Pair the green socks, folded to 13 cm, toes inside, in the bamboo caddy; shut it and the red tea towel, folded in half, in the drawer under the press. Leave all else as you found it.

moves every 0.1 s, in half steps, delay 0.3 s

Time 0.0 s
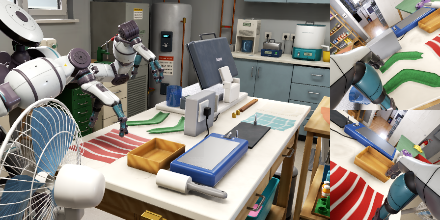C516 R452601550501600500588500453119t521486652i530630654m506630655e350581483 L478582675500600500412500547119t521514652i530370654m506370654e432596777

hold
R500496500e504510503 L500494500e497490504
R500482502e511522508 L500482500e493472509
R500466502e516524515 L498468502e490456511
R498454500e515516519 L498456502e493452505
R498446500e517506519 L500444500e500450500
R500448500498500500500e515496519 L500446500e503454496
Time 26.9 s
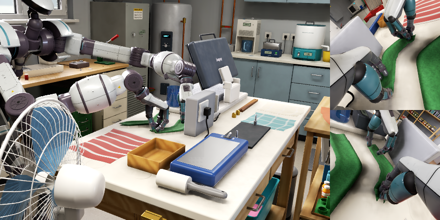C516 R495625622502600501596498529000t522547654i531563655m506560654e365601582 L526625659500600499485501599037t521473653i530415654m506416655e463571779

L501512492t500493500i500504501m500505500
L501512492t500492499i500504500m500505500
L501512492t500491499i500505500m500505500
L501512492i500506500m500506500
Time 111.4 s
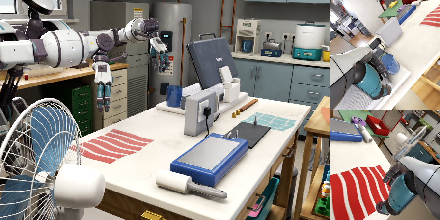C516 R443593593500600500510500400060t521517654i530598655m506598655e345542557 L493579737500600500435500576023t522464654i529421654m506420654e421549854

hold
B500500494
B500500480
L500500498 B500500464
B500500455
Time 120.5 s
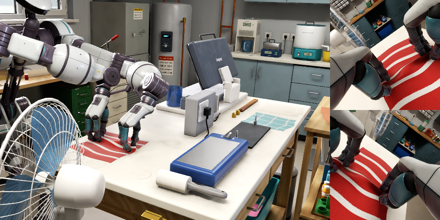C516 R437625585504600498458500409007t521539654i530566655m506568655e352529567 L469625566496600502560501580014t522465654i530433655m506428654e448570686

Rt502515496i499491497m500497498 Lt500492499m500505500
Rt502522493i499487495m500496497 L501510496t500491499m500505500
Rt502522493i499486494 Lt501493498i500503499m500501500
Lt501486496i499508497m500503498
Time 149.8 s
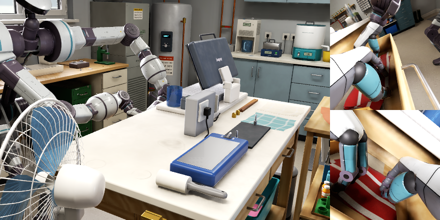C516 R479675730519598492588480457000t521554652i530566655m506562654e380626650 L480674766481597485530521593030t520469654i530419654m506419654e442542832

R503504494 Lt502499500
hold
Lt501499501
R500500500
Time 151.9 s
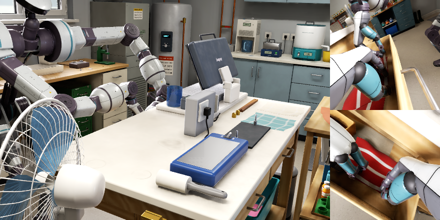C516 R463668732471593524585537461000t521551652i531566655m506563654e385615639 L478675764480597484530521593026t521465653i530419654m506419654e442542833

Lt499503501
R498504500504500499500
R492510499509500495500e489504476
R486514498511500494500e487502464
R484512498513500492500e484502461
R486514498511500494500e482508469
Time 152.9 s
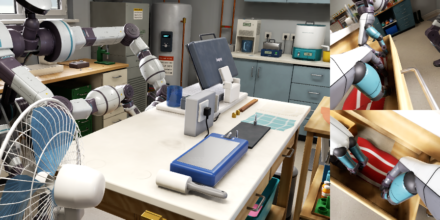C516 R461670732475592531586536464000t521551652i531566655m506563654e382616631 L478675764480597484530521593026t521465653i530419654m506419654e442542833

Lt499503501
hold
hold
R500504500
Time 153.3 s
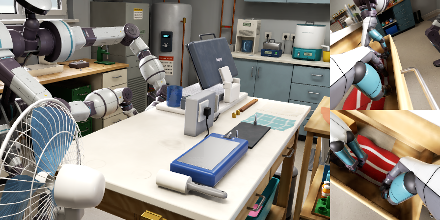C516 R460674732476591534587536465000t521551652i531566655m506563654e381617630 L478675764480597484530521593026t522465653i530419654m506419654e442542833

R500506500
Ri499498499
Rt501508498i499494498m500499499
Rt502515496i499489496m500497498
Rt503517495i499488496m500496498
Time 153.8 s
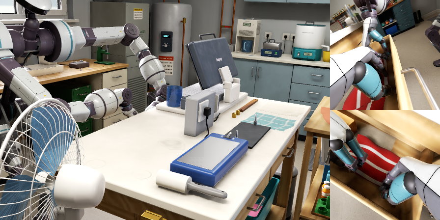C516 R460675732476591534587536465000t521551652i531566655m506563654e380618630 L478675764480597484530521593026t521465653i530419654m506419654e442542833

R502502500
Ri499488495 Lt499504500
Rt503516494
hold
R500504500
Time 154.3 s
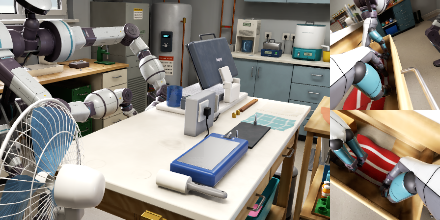C516 R460675732476591534587536465000t520554652i530565655m506562654e380618630 L478675764480597484530521593026t521465653i530419654m506419654e442542833

R500506500
hold
Rm500496498
Lt499503501
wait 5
Lt499504501
hold
hold
hold
L503508507
L506508511
L510506516
L510506516
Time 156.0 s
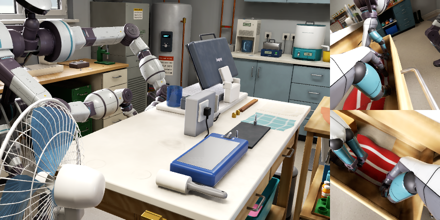C516 R460675732476591534587535465000t520554652i531565655m505561653e380618630 L478675763480597484530521593026t521465653i530419654m506419654e442542833

L510506516t499506501
L510506516t499507501
R500504500 Lt498508501
Lt498509501
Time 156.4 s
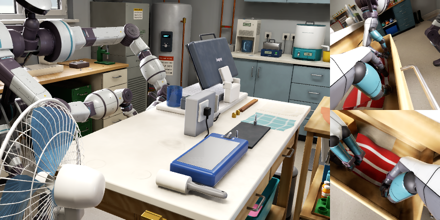C516 R460675732476591534587535465000t520554652i531565655m505561653e380618630 L479675766480597484530522593024t522463653i530419654m506419654e442543832

Lt498510501
hold
Lt498510501
hold
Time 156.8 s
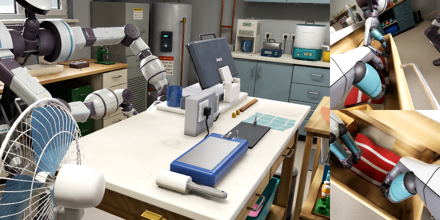C516 R460675732476591534587535465000t520554652i531565655m505561653e380618630 L481675767480597484530522593024t522463653i530419654m506419654e442543832

hold
hold
Lt498508502
hold
hold
hold
hold
hold
hold
Lt497508501
hold
hold
hold
hold
hold
Lt498509501
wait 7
L505506509
L508506511
L510506514
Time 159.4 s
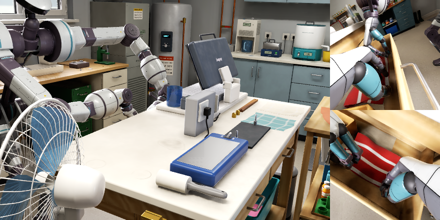C516 R460675732476591534587535465000t520554652i531565655m505561653e380618630 L481675767480597484530522593026t521465653i530419654m506419654e442543832

L512506514
L512506514
L510506512
L510506512t497508501
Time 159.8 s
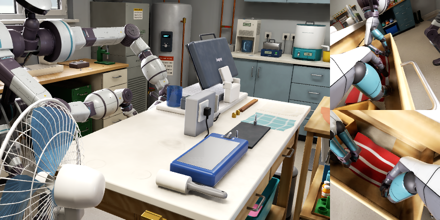C516 R460675732476591534587535465000t520554652i531565655m505561653e380618631 L482675769480597484530522593026t521465653i530419654m506419654e443543832

L510506512
L507506509
hold
L501506504
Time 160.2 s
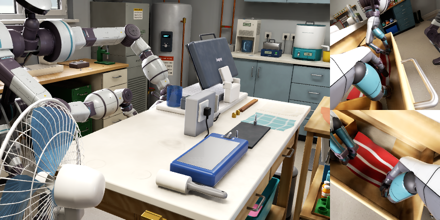C516 R460675732476591534587535465000t520554652i531565655m505561653e380618631 L484675771480597484530522593027t521466653i530419654m506419654e443543831

Lt498507501
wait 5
Lt499507501
R502494498t503512495i499491496m501499499
R502476498t502500499i499502499m500507501
R504458499t501485501i500509500m500512501
R506450499t501483501i500508499m500518502e513476492 Lt499506501
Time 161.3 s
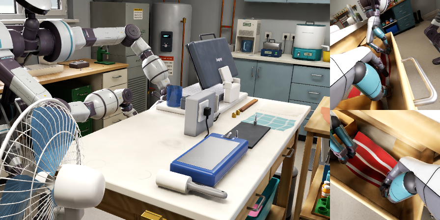C516 R460675732476591534587536465000t520554652i531565655m505561653e380618631 L485675771480597484530522593027t521465653i530419654m506419654e444543831

R505442497496502497500t500483502i500513501m500514501e518470491
R503434496491502493500t500491500e521466493
R496426497484500487500t500496500e525460496
R494420497477500480500i499502500e531450499
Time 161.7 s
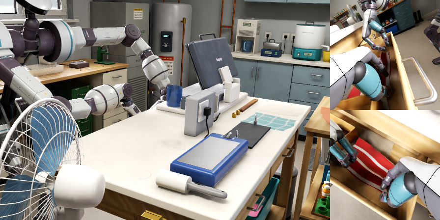C516 R461666732477591534587535465013t522541653i531573654m506577655e382615629 L485675771480597484530522593027t521466653i530419654m506419654e444543831

R490416497473502478500e534444503 L500494502t499505501
R488414498471502475500e537438508 L502472502e478496525
R490424498473502478500e535442511 L500454500t499502500e466498537
R492442499478502483500e526454512 L498452498t500497499e463506541
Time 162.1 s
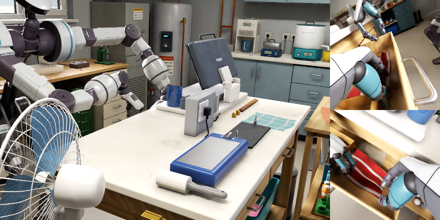C516 R460650730488597522590520460026t521535653i530581655m506581655e387607628 L485675771480597484530522593027t521466653i530419654m506419654e444543831

R494456499484502487500e521464511 L500458498t501495499
R494460499485500490500e513480508 L502462498e478498523
R496466497487500490500e517472511 L503460496e491476507
R496470497489502492500e517468509 L501454494e503452492
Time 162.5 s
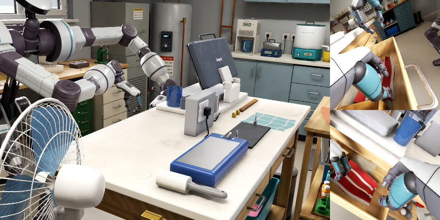C516 R459636729504600506590499457026t521535653i529581655m506581655e393596629 L485666771480597484530522593030t520469653i530419654m506419654e438543838

R496474499489502492500 L499450496e506440487
R496480499493500495500 L501444496e504434484
R498490500496500497500 L501434496500498500500
L499428496500492500500
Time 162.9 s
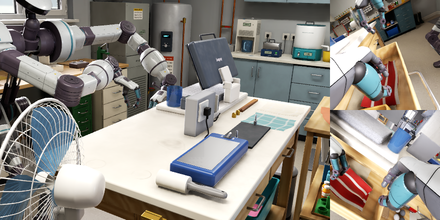C516 R458629728510599498590490457026t521535653i529581655m506581655e396590631 L485659770480597483530522593027t521466653i530419654m506419654e435539840

L497428495500480498500
R500500500 L492442501502470498500
L489460504502464498500e460436512
L489476504501464496500
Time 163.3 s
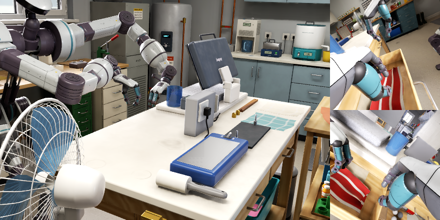C516 R458627728513599495589486457026t521535653i529581655m506581655e398587632 L486643769482597483526522594027t521466653i530419654m506419654e434523837

L491484505501464496500
L491488505501462496500
L490488502501462496500
L490488502501464494500
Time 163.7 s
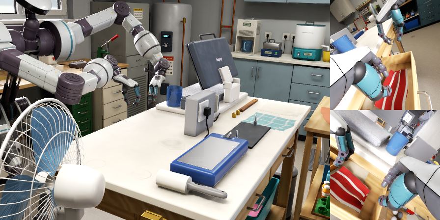C516 R458627728513599495589486457026t521535653i529581655m506581655e398587632 L484635770489597481501520598027t521466653i530419654m506419654e426509839

L489488504501464494500
L489488504501462496500
L489488504501462496500
L490488502501464494500
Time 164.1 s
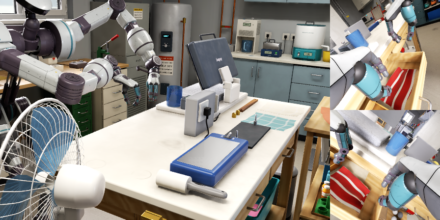C516 R458627728513599495589486457026t521535653i529581655m506581655e398587632 L482633770497598480475519595027t521466653i530419654m506419654e418501842

L490488502503464494500
L489488504503464494500
L489490504501466496500
L491490503501470496500
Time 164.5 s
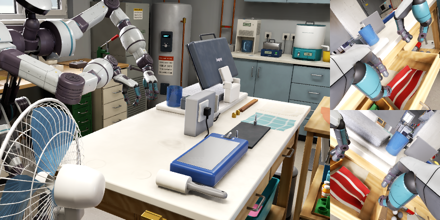C516 R458627728513599495589486457026t521535653i529581655m506581655e398587632 L480631771504598480453519586027t521466653i530419654m506419654e407499848

L492492501501470496500
L492492501503470496500
L492492501503474496500e454546533
L494492501501480496500e468534521
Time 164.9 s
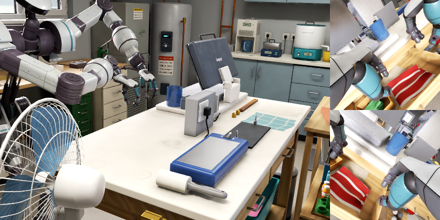C516 R458627728513599495589486457026t521535653i529581655m506581655e398587632 L479628772511598484434520572027t521466653i530419654m506419654e395504857

L498496500500486498500e482524513
L500498500
hold
L500500500
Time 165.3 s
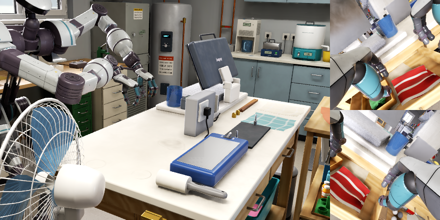C516 R458626728513599495589486457026t521535653i529581655m506581655e398587632 L477627772516598487422521559027t521466653i530419654m506419654e385514864

Lt500501500i500499500
R492492489500498502500 L490502498498498498500t500497500i500503500m500503500
R482478473501494504500 L476508496497496493500t500496500i500504500m500504500
R470466457503490507500e484482443 L460512494494496489500m500504500
R462456448503488509500e485448425 L451514492492494487500t500496500i500504500m500504500e433570530
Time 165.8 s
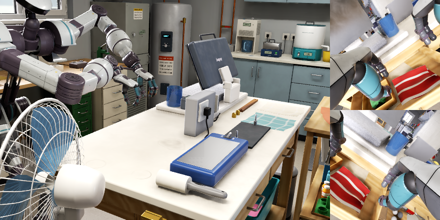C516 R458627728513599495589486457026t521535653i529581655m506581655e398587632 L477627772516598488420520557027t521466653i530418654m506419654e384515865

R458454441503486509500e487410415 L447518492490492486500t500496500i500504500m500504500e431568526
R461452435503488509500e479408412 L447526490490492484500i500504500m500504500e430574522
R464456432504490511500e468442416 L447532492491494482500t500496500i500504500m500505500e427586517
R465458428504492511500e458470419 L451538490489494482500t500496500i500504500m500505500e423594513
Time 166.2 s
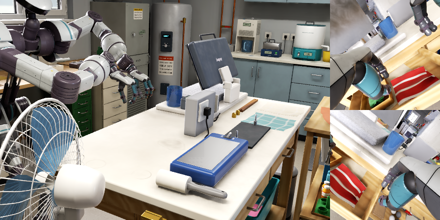C516 R454622722510599496592490461026t521535653i529581655m506581655e395582621 L472628771522596485420527554019t521462653i530422654m506423654e373527870

R468460420503492509500e450480419 L457544491489496482500t500496500i500504500m500505500e420602506
R473464415501494506500e444480419 L463550492489498482500t500496500i500504500m500505500e417612497
R478470408501498506500e439482422 L469558493487500480500t500496500i500504500m500505500e409622488
R481474410e438484428 L476564496489498482500t500496500i500505500m500504500e422612480
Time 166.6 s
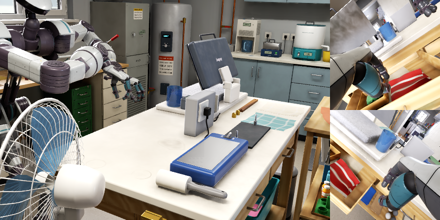C516 R444611706504600500595497470026t521535653i529581655m506581655e389569603 L460635768537591479422542546008t522457653i530428654m506429654e358545874

R488482433500502502500 L486554502494498489500t500496500i500505500e499530496
R495488457 L494532499497500491500t500498500i500502500m501500500e585446513
R499496467500502502500 L498522498497502493500t500496499i500503499m500502500e649396515
R499498469 L499522496495502493500t501489496i499507497m500504498e678396499
